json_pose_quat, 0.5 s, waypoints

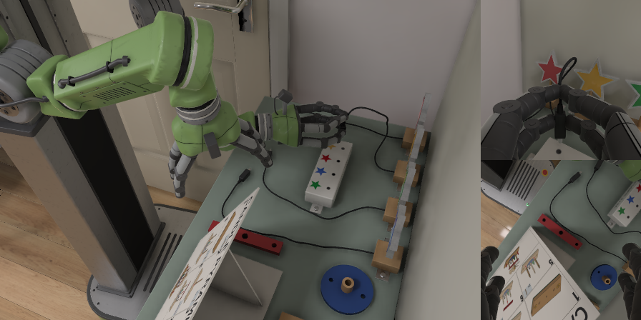R 351 -179 251, 3 16 -99, 84 53 12, 126, tips 18 -74 147, 18 74 147, -18 74 147, -18 -74 147. L 517 105 114, 94 33 -5, 33 -94 6, 0, tips 19 3 147, 18 -6 147, -18 -12 146, -18 11 146. Base. Camera 545 -598 782, -24 62 -75, 96 28 -7
{"right": {"position": [0.351, -0.179, 0.251], "rotation": [0.025, -0.479, -0.874, -0.080], "gripper": 0.126, "thumb": [0.018, -0.074, 0.147], "index": [0.018, 0.074, 0.147], "middle": [-0.018, 0.074, 0.147], "ring": [-0.018, -0.074, 0.147]}, "left": {"position": [0.517, 0.105, 0.114], "rotation": [0.094, -0.711, -0.145, -0.681], "gripper": 0.000, "thumb": [0.019, 0.003, 0.147], "index": [0.018, -0.006, 0.147], "middle": [-0.018, -0.012, 0.146], "ring": [-0.018, 0.011, 0.146]}, "base": [0.000, 0.000, 0.000]}

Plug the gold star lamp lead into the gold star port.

{"left": {"position": [0.523, 0.103, 0.102], "rotation": [0.097, -0.692, -0.093, -0.710], "thumb": [0.018, -0.024, 0.129], "index": [0.018, 0.032, 0.120], "middle": [-0.018, 0.024, 0.123], "ring": [-0.018, -0.024, 0.123]}}
